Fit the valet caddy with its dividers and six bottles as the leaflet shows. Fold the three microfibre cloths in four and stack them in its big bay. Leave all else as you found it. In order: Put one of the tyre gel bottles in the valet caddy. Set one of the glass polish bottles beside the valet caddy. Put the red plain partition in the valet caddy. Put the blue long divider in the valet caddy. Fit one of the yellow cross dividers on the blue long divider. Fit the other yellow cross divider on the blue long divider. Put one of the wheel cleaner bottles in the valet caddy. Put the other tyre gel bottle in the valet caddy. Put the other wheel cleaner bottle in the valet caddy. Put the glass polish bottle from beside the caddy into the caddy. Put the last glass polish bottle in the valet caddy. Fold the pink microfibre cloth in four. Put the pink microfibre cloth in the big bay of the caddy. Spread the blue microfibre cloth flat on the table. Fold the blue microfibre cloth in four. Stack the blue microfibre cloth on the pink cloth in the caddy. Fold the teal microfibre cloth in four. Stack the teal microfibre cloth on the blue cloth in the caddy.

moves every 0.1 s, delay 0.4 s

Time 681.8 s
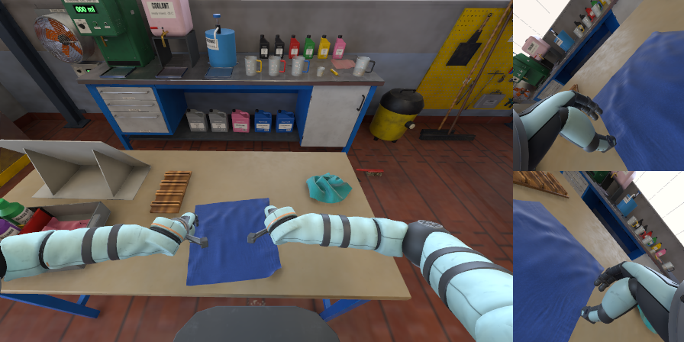C546 R507648330500600500492500600040t513514604i517567605m504566605e583598292 L446648324500600499511499401041t513486605i518432606m504434605e380584277 E500545

hold
Lt500502500
hold
hold
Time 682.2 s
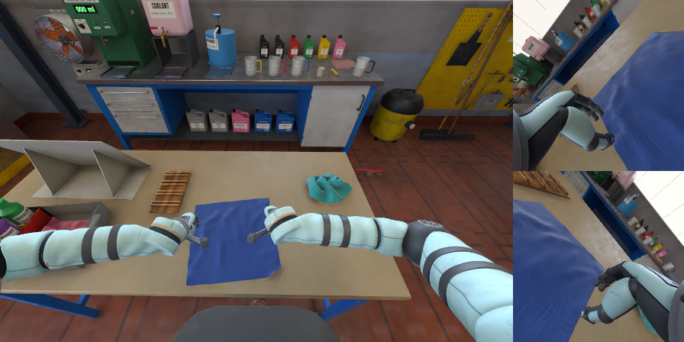C546 R507648330500600500491500600040t513513604i517566605m504566605e583598293 L446648324500600499511499401037t513485604i518435606m504435605e380584277 E500545

R502499496
R502500492t500506499i500495499m500498499
R503500489500499500500t500501500i500498500m500498500
R503500487t500505500i500497500
R503501485500499500500t501516497i500490498m500494499
R504502485500498500500t500503500i500496500m500496500
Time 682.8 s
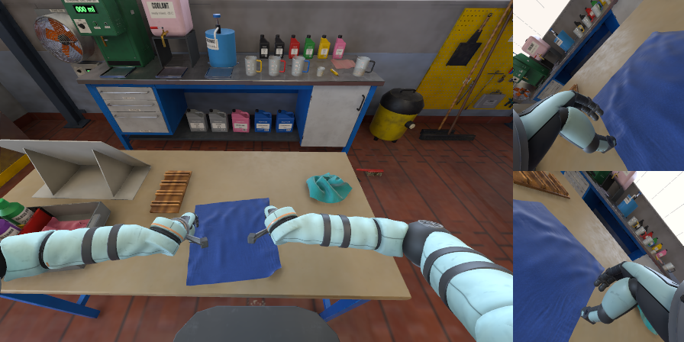C546 R507648330500600500491500600040t513513604i517566605m504566605e583598292 L446648324500600499511499401039t513487604i518435606m504435606e380584277 E500545

R504502485t500501500i500497500m500496500
R503501484500499500500t499499501m500500501
R503501484500498500500t501513497i500492498m500496499
R504501485t500502500i500497500m499496500
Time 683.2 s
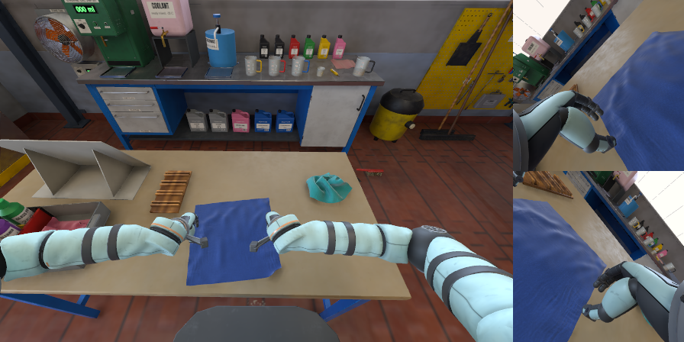C546 R508649324500600500489500599024t513524603i517558604m504562605e586600289 L446648324500600499511499401039t513487604i518435606m504435606e380584277 E500545

R504502485500499500500t500500501i500498501m499495500e505501496
R503503485500498500500t499497502i500499502m500496501
R503505487i500499500m500498500
R503508489500499500500t501509498i500494498m500497499
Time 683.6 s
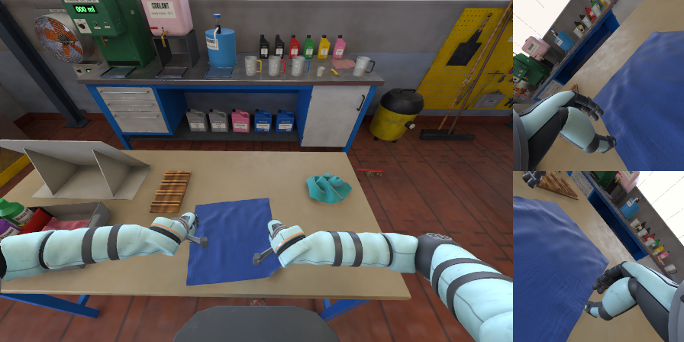C546 R510650317500600500486500599016t513528603i517554604m504558605e588602286 L446648324500600499511499401039t513487604i518435606m504435606e380584277 E500545

R503510491500499500500t500501500i500498500m500498500
R502512494500499500500t500506498i500496499m500498499
R501512496500499500500t501512496i500492498m500496499
R501510497t500497501i500501501m500499501
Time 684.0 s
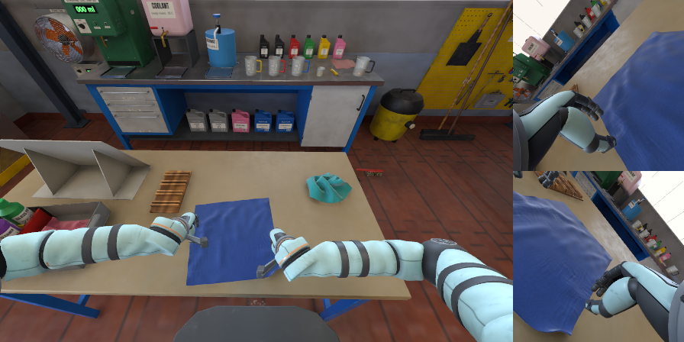C546 R511652312500600500485500599016t513526605i517553606m503554605e590602284 L446648324500600499511499401039t513487604i518435606m504435606e380584277 E500545

R501507499m500500501
R500505499i500505501
R500502499
hold
